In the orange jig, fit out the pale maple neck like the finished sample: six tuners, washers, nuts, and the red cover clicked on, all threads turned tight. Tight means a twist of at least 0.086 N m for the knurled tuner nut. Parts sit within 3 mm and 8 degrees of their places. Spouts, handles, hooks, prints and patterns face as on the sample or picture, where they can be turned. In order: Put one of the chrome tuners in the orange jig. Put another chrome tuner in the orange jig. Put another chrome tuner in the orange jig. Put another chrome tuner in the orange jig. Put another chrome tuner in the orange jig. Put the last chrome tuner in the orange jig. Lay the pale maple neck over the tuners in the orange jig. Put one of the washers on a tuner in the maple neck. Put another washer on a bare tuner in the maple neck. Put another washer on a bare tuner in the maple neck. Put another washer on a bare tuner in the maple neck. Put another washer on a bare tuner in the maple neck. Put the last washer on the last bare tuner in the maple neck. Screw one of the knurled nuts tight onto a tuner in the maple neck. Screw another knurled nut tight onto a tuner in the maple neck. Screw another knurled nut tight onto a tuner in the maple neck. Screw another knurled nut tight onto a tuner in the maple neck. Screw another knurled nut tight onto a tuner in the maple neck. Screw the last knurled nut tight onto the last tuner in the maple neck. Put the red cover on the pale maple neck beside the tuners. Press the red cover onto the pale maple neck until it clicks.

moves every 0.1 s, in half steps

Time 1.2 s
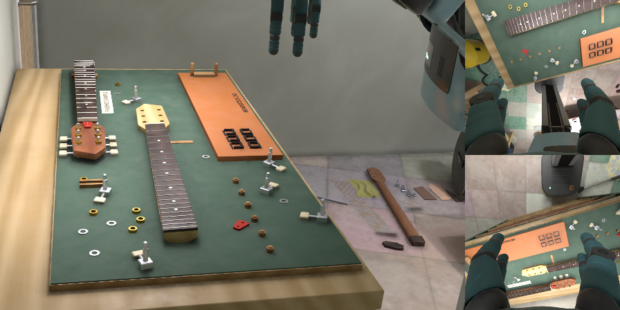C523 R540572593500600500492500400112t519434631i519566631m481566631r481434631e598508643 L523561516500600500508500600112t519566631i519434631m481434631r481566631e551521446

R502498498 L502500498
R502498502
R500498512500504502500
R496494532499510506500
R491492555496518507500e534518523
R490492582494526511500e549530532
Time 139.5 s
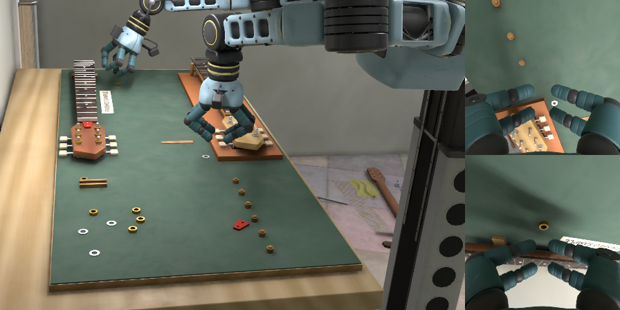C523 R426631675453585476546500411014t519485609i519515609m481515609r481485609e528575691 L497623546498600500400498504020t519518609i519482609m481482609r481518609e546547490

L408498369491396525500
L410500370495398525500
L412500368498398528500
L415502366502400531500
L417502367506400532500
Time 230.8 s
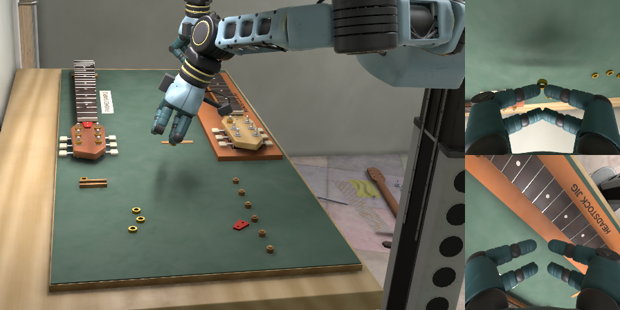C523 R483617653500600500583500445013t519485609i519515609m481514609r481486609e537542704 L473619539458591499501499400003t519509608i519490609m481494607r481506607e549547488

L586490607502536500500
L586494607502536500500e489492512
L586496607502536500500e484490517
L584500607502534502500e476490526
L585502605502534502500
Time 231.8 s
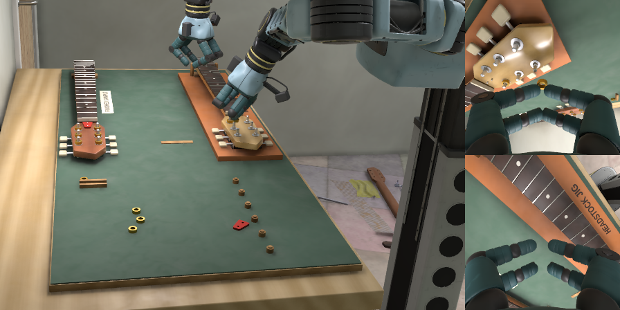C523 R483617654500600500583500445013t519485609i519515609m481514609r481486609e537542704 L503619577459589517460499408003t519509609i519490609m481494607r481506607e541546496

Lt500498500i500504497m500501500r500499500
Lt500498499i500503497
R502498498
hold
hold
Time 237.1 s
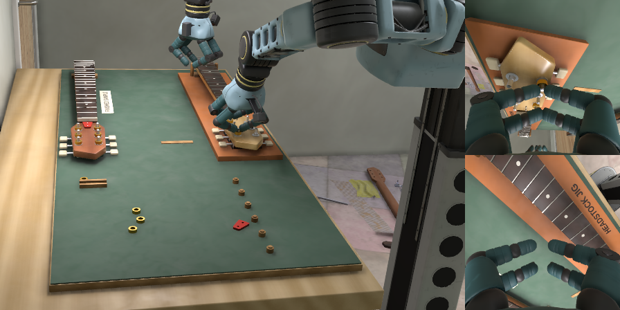C523 R483617654500600500583500445013t519485609i519515609m481514609r481486609e537542704 L508627582488590542404500473004t519509608i519490609m481494608r481506608e542546494

L526500501504646501500
L527500495504650501500
L526500491504654499500
L525500487502654498500
L522500482502654498500
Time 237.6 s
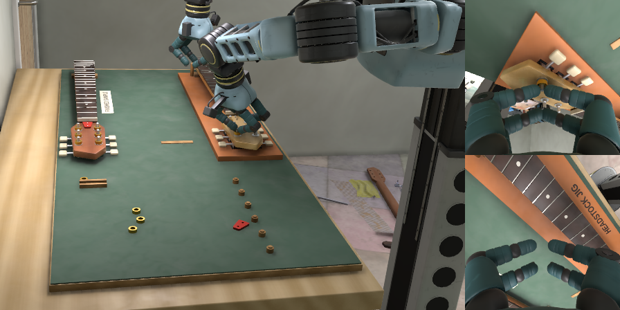C523 R483617654500600500583500445013t519485609i519515609m481514609r481486609e537542704 L513627580531590531430500572004t519509608i519490609m481494608r481506608e537555500

L517500479502654498500
L511500476500654498500e457502589
L507500475500654500500
L501500474500654500500
L495500474500654500500
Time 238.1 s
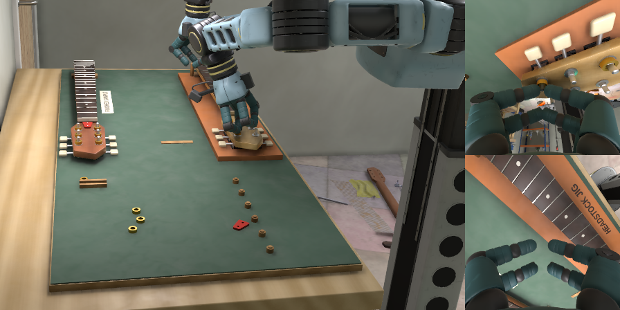C523 R483617654500600500583500445013t519485609i519515609m481514609r481486609e537543704 L515627574542590486532499595004t519509608i519490609m481494608r481506608e529555517

L488500477498654500500
L484498480498654500500
L480498486498654502500e495468536
L478498489498654502500
L476500495498654502500
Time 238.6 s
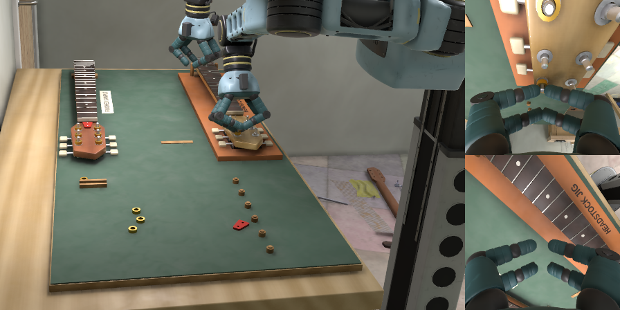C523 R483617654500600500583500445013t519485609i519515609m481514609r481486609e537543704 L510627570505590456599501514004t519509608i519490609m481494608r481506608e527551526

L475500501498654500500
L476498507498652500500
L480500510498646500500
L485500513500628502500
L491498513500602502500t500497498i500505496m500504497r500496497
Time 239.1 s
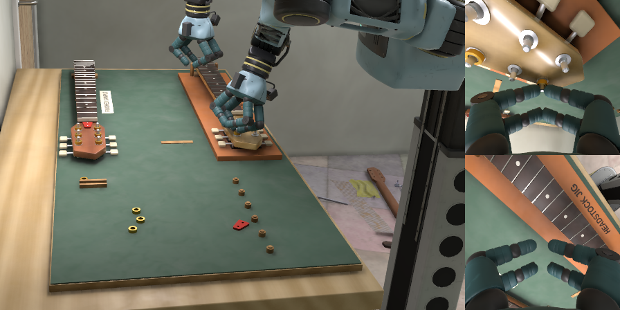C523 R483617654500600500583500445013t519485609i519515609m481514609r481486609e537543704 L504627572464589473562501421004t519509609i519490609m481494608r481506608e529544520

L496498507500562500500t500499499i500501499m500501499r500499499
Lt500502500i500498500m500498500r500502500
L502500500500508500500t500504500i500496500m500496500r500504500
Lt500505500i500495500m500496500r500504500
Lt500503500i500497500m500494500r500506500
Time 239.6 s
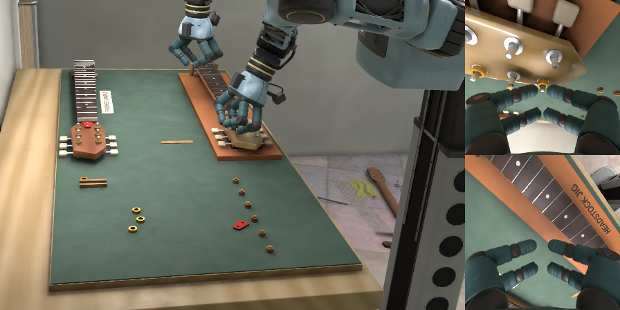C523 R483617654500600500583500445013t519485609i519515609m481514609r481486609e537543704 L504627573459589480545501411012t519514608i519486609m481490608r481510608e531542517

Li500499500m500495501r500505501
hold
hold
hold
L505498495500470500500
L510496492500438500500m500499500
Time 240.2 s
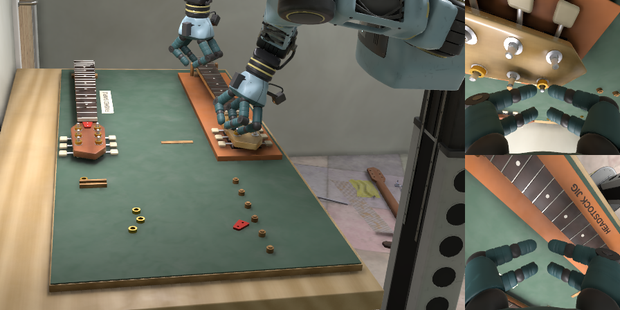C523 R483617654500600500583500445013t519485609i519515609m481514609r481486609e537543704 L504627573460589479548501412013t519514609i519485609m481486609r481514609e531542517

L515496489500398500500
L518496489500374500500
L522496490500358498500
L524496493500352498500e490530531
L526496495500348500500
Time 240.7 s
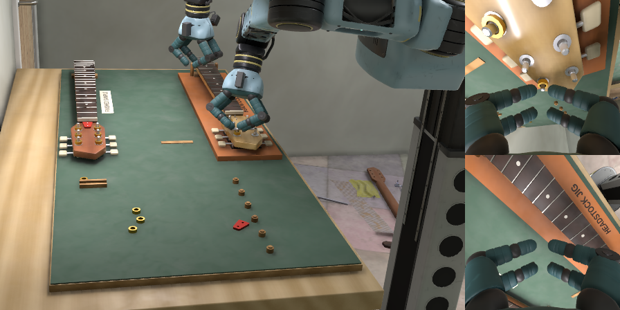C523 R483617654500600500583500445013t519485609i519515609m481514609r481486609e537543704 L508627571492590456598500481013t519514609i519485609m481485609r481514609e528548525

L526498501500348500500
L525498507500348500500
L522500511500350500500
L518500514500350500500
L515500517500348498500
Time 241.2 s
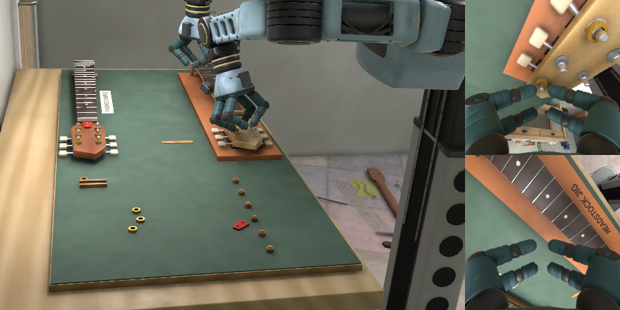C523 R483617654500600500583500445013t519485609i519515609m481514609r481486609e537543704 L513627573535590473561500579013t519514609i519485609m481485609r481514609e528554523

L511500518500348498500e517512434
L504498519500348498500
L498498520500348500500
L494498519502348500500
L490498518502348500500
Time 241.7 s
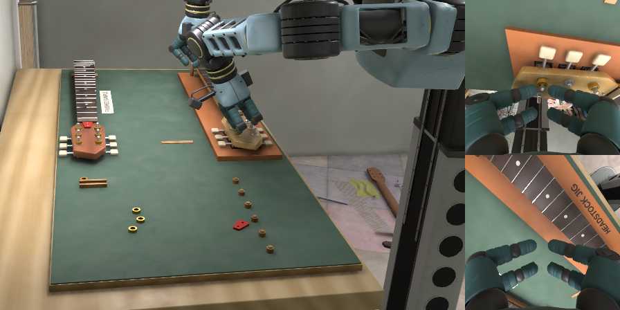C523 R483617654500600500583500445013t519485609i519515609m481514609r481486609e537543704 L514627579540590519457500590013t519514609i519485609m481485609r481514609e533556507

L487498514502348498500e548480422
L483498511502348498500e546472434
L480498506502348498500e538458453
L481498504502350500500e529454469
L482500500502354500500e518472481
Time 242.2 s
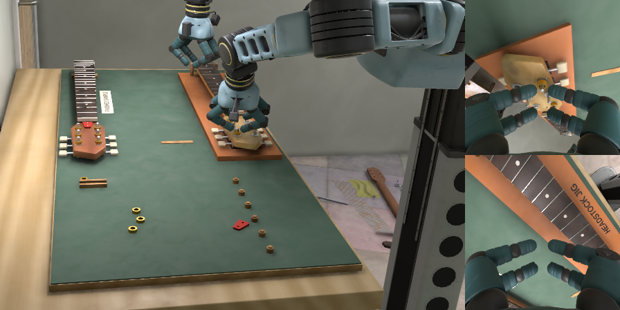C523 R483617653500600500583500445013t519485609i519515609m481514609r481486609e537543704 L509627581500590544400499503013t519514609i519485609m481485609r481514609e542549494

L485500495504356499500e508494491
L484500491504356499500
L486500489504368501500
L486500489502386502500t500497500i500503500m500503500r500497500
L491500492502422502500t500496500i500505500m500505500r500495500
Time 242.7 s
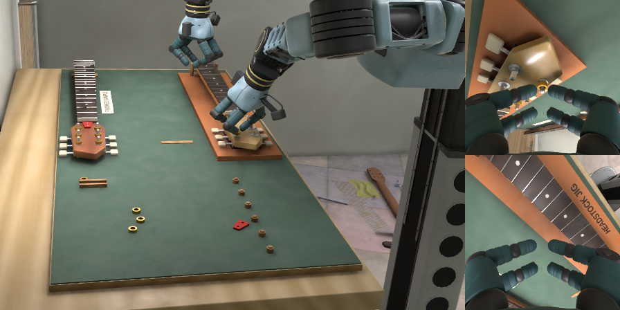C523 R483617653500600500583500445013t519485609i519515609m481514609r481486609e537543704 L505627579464589526442500419011t519514609i519486609m481486609r481514609e541551495

L497498495502456502500t500496500i500505500
L500498498t500496500i500505500m500505500r500495500
R502498498 Lt500496500i500505500m500505500r500495500
Lt500501500i500500499m500505500r500495500
Lt500499499i500502499m500500499r500500499
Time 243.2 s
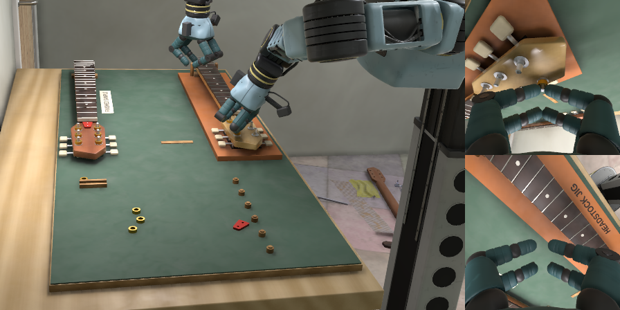C523 R483617653500600500583500445013t519485609i519515609m481514609r481486609e537543704 L504627578458589519458500409004t519510609i519490610m481493609r481506609e540553497

Lt500497497i500505496m500502497r500498497
Lt500495497i500507495m500505495r500495495
Lt500494496i500509494m500507495r500494495
Lm500506496
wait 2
L504500503500530500500e508488489
L507500506500562500500
